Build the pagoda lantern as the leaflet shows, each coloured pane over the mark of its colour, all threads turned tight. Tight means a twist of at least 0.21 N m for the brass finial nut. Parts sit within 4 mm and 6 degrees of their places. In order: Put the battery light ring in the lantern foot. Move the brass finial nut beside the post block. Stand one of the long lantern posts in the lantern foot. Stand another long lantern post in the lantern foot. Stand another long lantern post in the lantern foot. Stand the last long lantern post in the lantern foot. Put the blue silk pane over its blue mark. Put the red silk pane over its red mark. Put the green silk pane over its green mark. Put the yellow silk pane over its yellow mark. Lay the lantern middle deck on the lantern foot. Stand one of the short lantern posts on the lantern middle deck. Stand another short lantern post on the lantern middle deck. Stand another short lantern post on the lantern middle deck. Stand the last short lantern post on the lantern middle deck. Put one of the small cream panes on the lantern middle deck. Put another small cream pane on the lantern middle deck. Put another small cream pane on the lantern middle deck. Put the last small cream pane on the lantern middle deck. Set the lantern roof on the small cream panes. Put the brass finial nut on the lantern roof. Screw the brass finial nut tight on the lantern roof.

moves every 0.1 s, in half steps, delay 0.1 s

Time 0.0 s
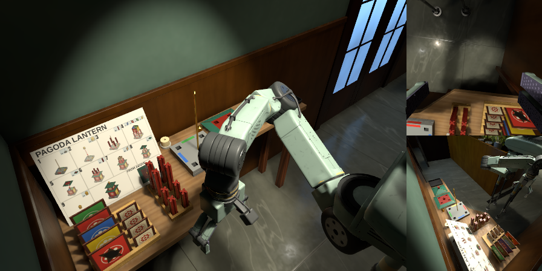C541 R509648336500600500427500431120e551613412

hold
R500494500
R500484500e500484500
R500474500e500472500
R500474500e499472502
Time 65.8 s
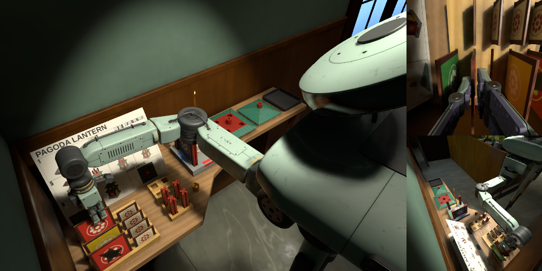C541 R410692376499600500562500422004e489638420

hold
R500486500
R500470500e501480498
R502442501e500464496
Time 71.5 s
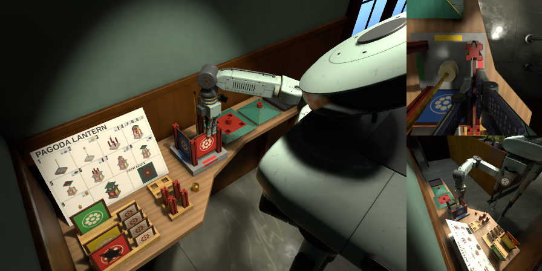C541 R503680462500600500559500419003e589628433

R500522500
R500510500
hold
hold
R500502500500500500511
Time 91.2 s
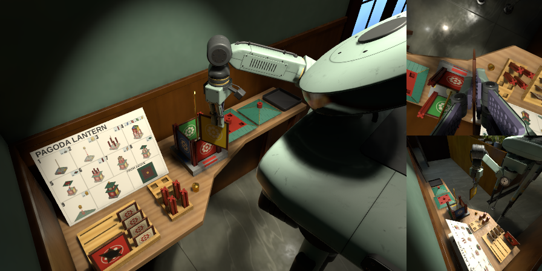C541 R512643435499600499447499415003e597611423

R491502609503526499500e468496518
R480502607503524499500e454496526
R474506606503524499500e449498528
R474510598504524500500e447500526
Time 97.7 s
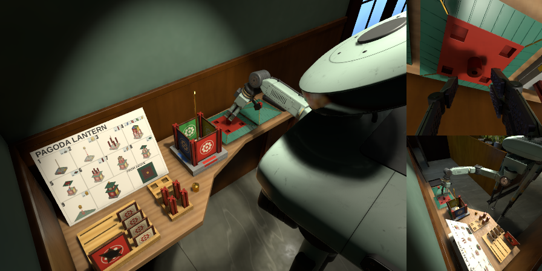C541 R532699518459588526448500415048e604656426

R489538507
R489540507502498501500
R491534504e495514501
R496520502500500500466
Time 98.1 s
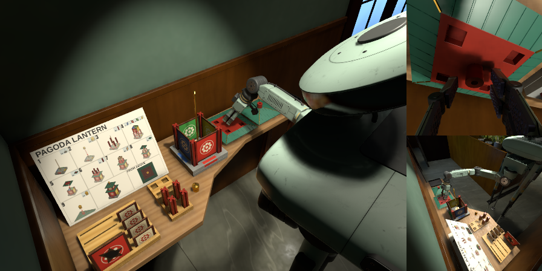C541 R529707519458587525448500414048e601660427

R499508502
R500506500
hold
hold
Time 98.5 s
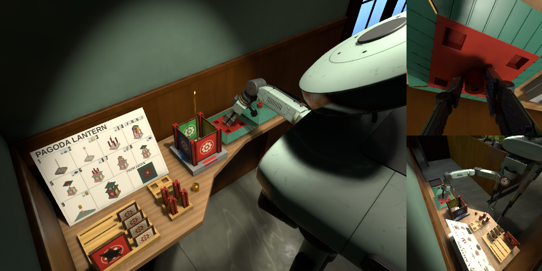C541 R529709520458587525448500414034e601661427

hold
hold
hold
hold
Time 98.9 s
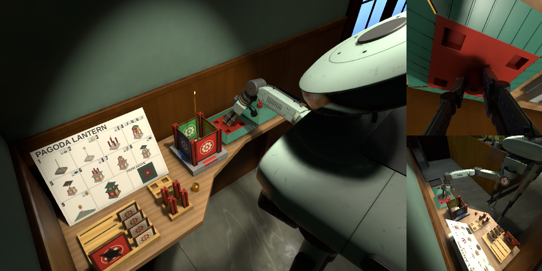C541 R529709520458587525448500414026e601661427

R503498499
hold
hold
hold
R500484500
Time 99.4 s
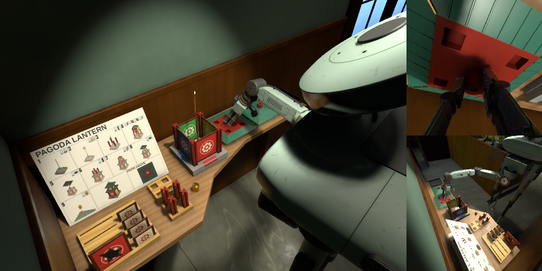C541 R529709519458587525448500414025e601661427

R500464500
R500436500
R498416499e500456507
R497398498e501442505
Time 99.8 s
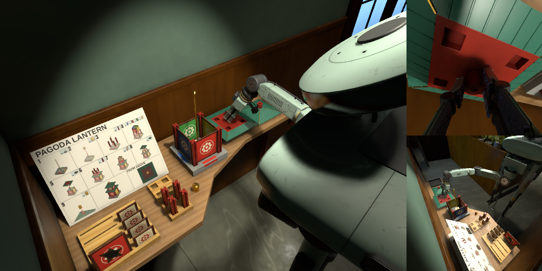C541 R529702519459587525448500415025e601658427

R498394496e500440504
R496388495
R494392494
R492392490e492444502
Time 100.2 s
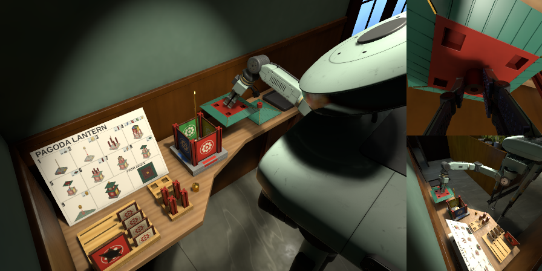C541 R529679519459587525448500415025e601645428

R493394489e489440503
R489394487e485440502
R484392484e484444500
R480392479e482444499
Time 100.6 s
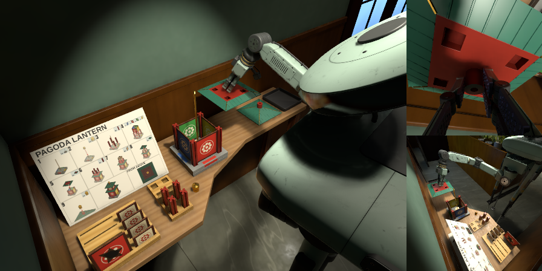C541 R527656516459587525448500415025e598633429

R480394474e481444496
R474404466e480446495
R466408459e481448493
R457416447e487456490
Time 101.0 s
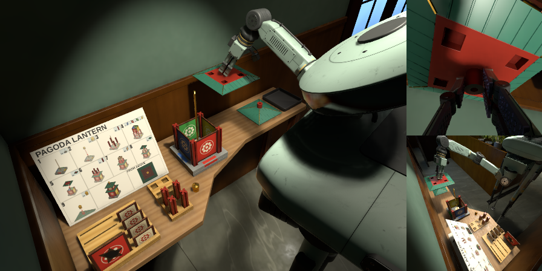C541 R522634510458587525448500415025e594621429

R450430435e489458491
R441456427e497470489
R434474419e502478489
R434486419e501484491
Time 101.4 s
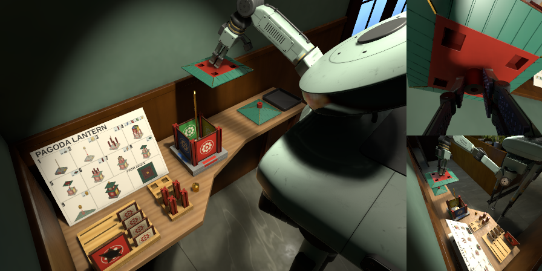C541 R511619497459587526448500415025e592612427

R435492417
R438502421e488508512
R443506428e486514515
R462514451
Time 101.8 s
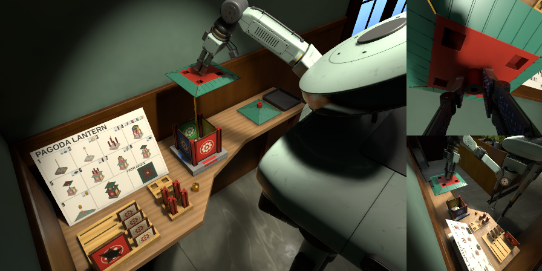C541 R497618479459587526448501415025e591610426

R479516473
R493510491
hold
hold
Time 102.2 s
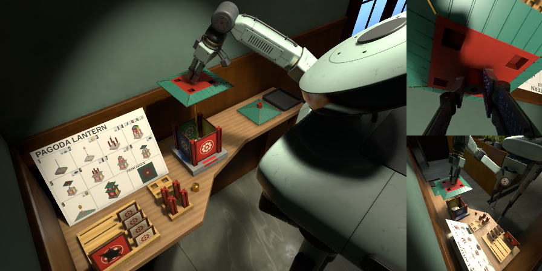C541 R491621472458587525448500414025e590612428

R500498500500502500500
hold
hold
R499502497
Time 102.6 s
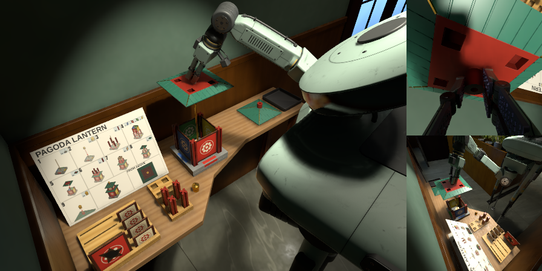C541 R491621472459587525448500415025e590612428

R498508499502498501500
R498516499
R500522500
R501514498
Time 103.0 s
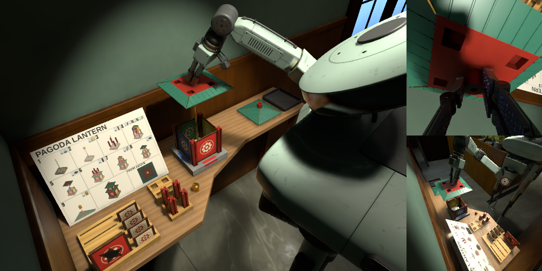C541 R491623472458587526448500414025e591613428

R500504500
hold
hold
R501510498
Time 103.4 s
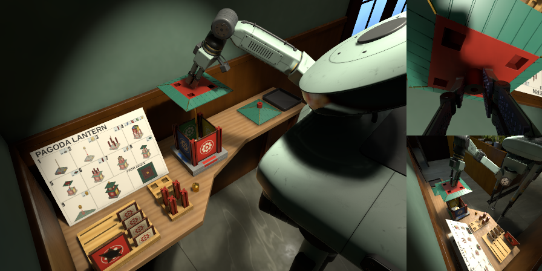C541 R491625472458587526448500414025e591615428

R501524498e508508498
R500542500e512518500
R500556500e515528502
R500564500e517534503
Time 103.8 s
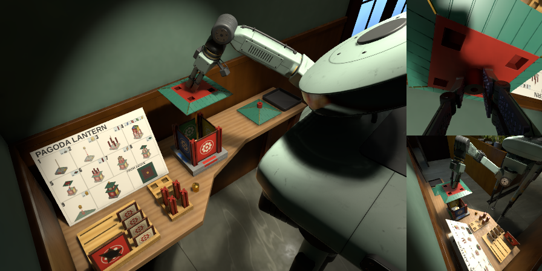C541 R491630472458587526448500414025e593617428

R503566499e515534502
R503564499e513532501
R500564500e513534501
R500562500e511532502
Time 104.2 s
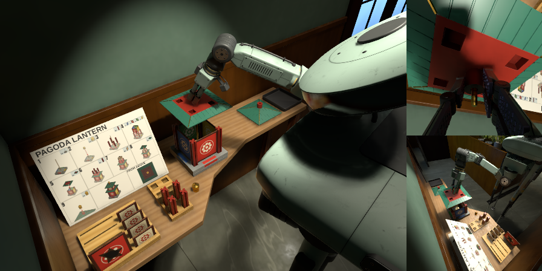C541 R491645472458587526448500414025e596625428

R501564498e512532500
R503560499e510530499
R503554499e507528500
R501542498e504524500
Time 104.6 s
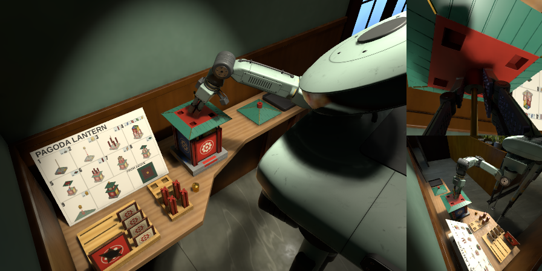C541 R491659472458587526448500414025e599632429

R501530498e503512499
R501522498
R500518500
hold
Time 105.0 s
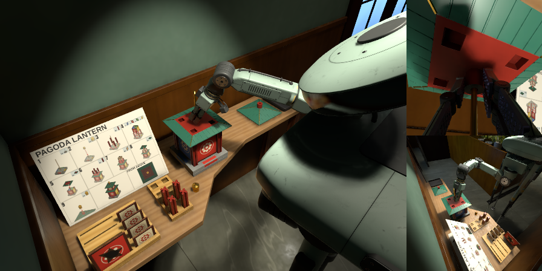C541 R491667471458587526448500414025e600636428

hold
hold
R500502500498500499513
hold
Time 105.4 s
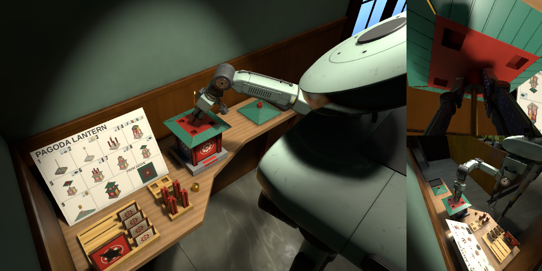C541 R491669471458587526448500414025e600636428

hold
hold
R503498499
R507488497
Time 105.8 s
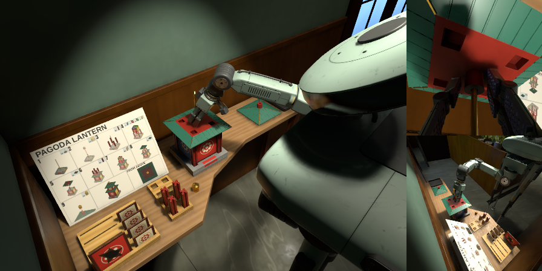C541 R491669472458587525448500414039e600636429

R512474491
R522454478498504496500
R529446466495508492500
R525466438491512488500e508448484
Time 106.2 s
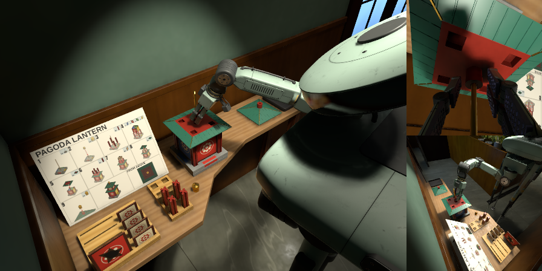C541 R494663469459588525447500415039e601634427

R518492411489514484500e502446485
R509518398488516481500e495458492
R499538397487516483500e485470502
R484546402486514485500e467470513
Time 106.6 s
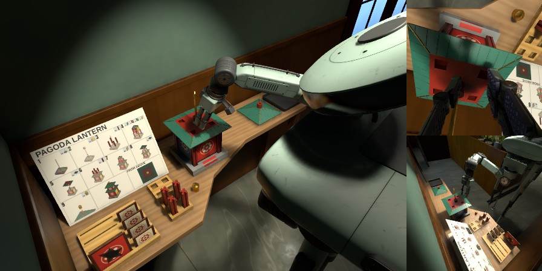C541 R498660452472593522439500421039e602624424

R470548403486514485500e448468525
R455546412485516486500e427468533
R442548418485516486500e406472540
R432546427485514486500e390486544
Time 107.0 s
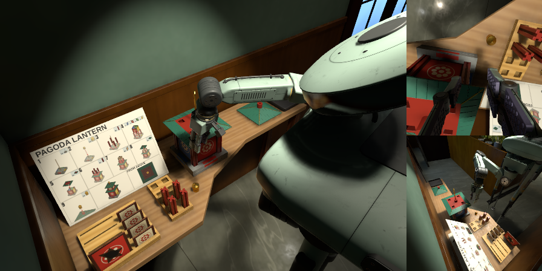C541 R492670431485598515430500429039e591617429

R426544433484514488500e379524551
R427548442486514489500e384536545
R435552449486512489500e398528530
R456544464490508494500
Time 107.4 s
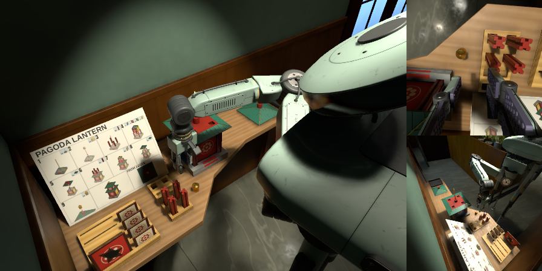C541 R477681417496600506422500437039e566619438

R478532482492506498500
R494514494
R500504500
R500500500500500500500
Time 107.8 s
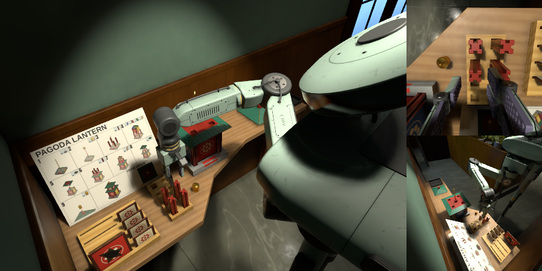C541 R471688411500600500419500441039e556622441

hold
R500502500
R500514500
R500528500
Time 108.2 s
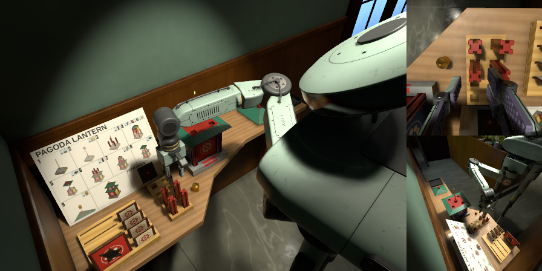C541 R471688411500600500419500441039e556622441

R498542499
R500546500
R500534500e496510502
R500518500502500501471
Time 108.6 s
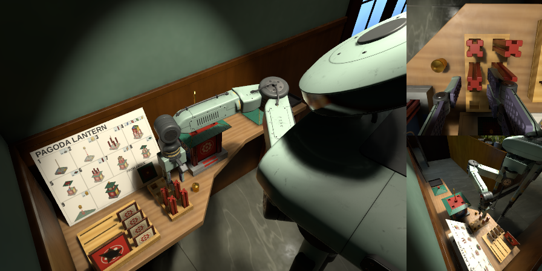C541 R471696411500600500419500441039e555626442

R500510500
R500506500
hold
hold
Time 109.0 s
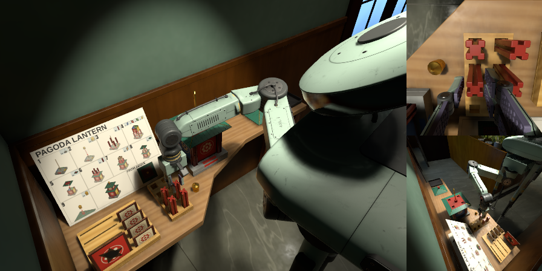C541 R471699411500600500419500441027e555627442

hold
hold
hold
R500486500
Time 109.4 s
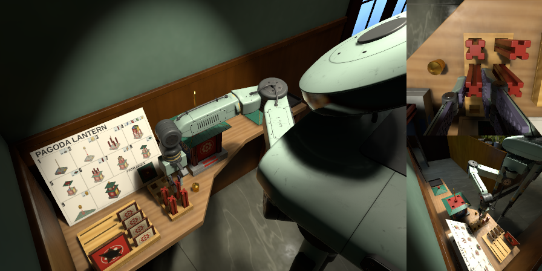C541 R471699411500600500419500441021e555627442

R500468500
R499440502
R500416504e511462490
R501402514e514456488
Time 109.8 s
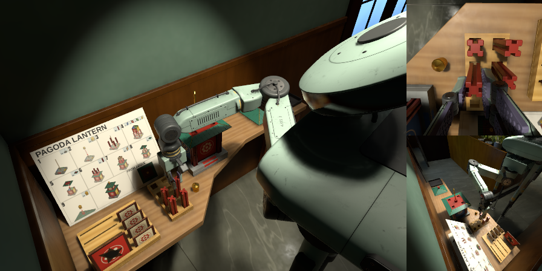C541 R471692412499600500419500441021e556624441

R502400524498500499500e513458487
R501400538e513462487
R502408550e510468487
R504418568e509476489
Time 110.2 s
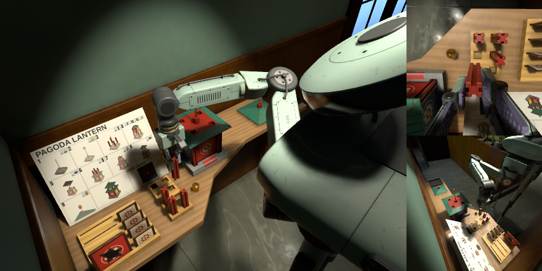C541 R471670417499600500419499441021e559615438

R503430581e505482491
R503444593
R503456600
R506466604
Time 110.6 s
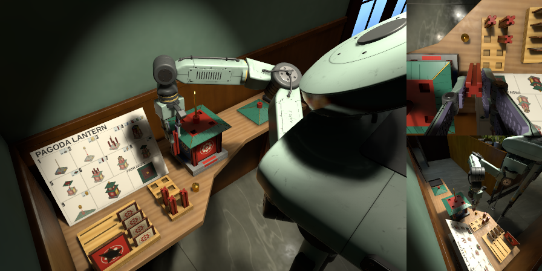C541 R472654434500600499419499441021e560611437

R508472607e488496500
R512476608e487492499
R517474608
R524476603
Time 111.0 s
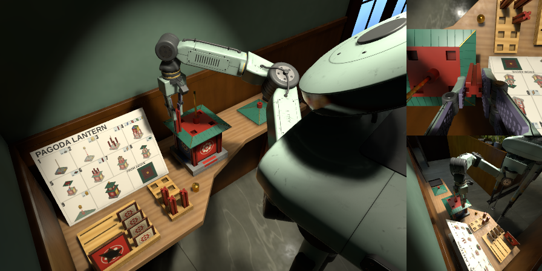C541 R473647456500600499419499441021e558611437

R535476600
R552480589e504494498
R566486577e518494497
R568506562e531506500
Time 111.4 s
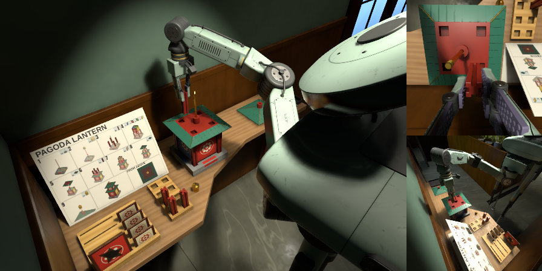C541 R481642477500600499419499441021e556611437

R558530547e533518503
R533538527e523516504
R513532510
R502518501
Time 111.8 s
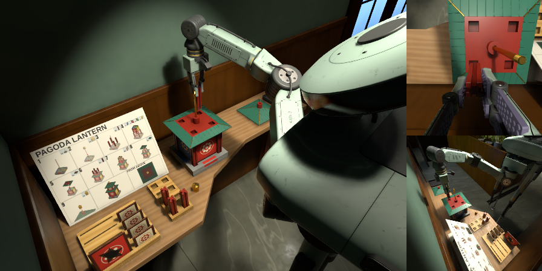C541 R492646488500600500419499441021e562613437

R502508501500502500500
hold
hold
R497508501501500498500
